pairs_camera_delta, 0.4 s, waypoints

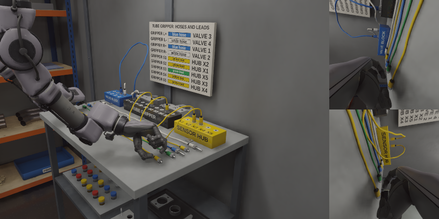R -20 146 837, 51 80 -31, 83 -37 41, 14, tips 15 26 108, 23 66 110, 5 44 74, -11 40 66, -27 38 59. L -450 -19 1312, -47 42 77, -64 45 -63, 14, tips 16 -26 108, 23 -67 110, 5 -43 74, -11 -40 66, -27 -37 60. Base. Camera 1309, 1 -95 -32

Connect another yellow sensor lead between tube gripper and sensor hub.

R: position x=+0 y=+2 z=+2 rotation rx=+0.0 ry=+3.5 rz=+1.2 grip=+1 thumb thumb_x=+0 thumb_y=+0 thumb_z=+0 index index_x=+0 index_y=+0 index_z=+0 middle middle_x=+0 middle_y=-1 middle_z=+0 ring ring_x=+0 ring_y=+0 ring_z=+0 little little_x=+0 little_y=+0 little_z=-1 | L: position x=+0 y=+3 z=+1 rotation rx=+0.0 ry=-3.5 rz=-1.2 grip=+1 thumb thumb_x=+0 thumb_y=+0 thumb_z=+0 index index_x=+1 index_y=+0 index_z=+0 middle middle_x=+0 middle_y=+0 middle_z=+0 ring ring_x=+0 ring_y=+0 ring_z=+0 little little_x=+0 little_y=+0 little_z=+0 | base forward=+0 left=+0 turn_left=+0.0
